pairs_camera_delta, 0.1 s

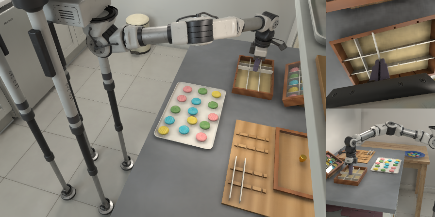R 424 -187 1214, 2 73 69, -30 66 -69, 2. Base. Camera 758, -2 -72 -69

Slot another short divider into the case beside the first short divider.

position x=+0 y=+4 z=+4 grip=-2
